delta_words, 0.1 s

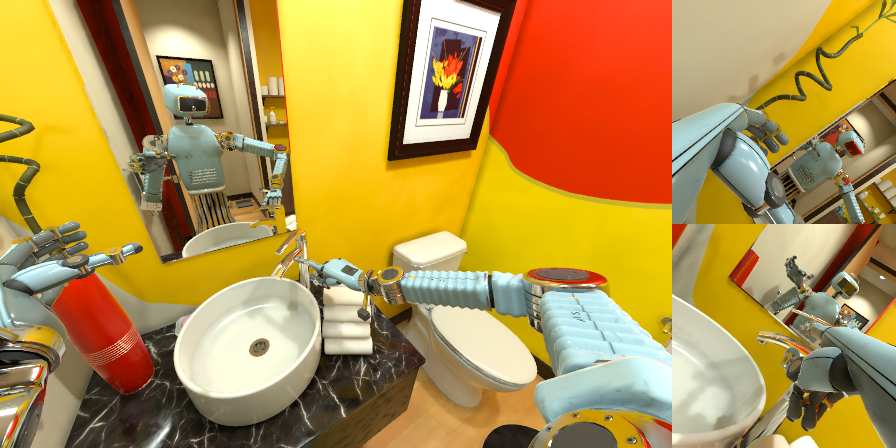R -43 493 528, -29 93 21, -75 -36 56, 0, tips 36 125 88, 29 204 86, 5 76 110, -11 73 106, -24 92 114. L -358 177 287, 32 -6 94, 95 4 -32, 108, tips 16 -23 126, 25 -155 127, 7 -155 127, -11 -156 122, -28 -156 103. Camera 705, 0 46 89, 100 0 0

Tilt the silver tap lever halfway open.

R left 34 away 24 tipaway 0 open 1t500500500i500500500m500500500r500500500l503498498 L left 1 tipaway 0
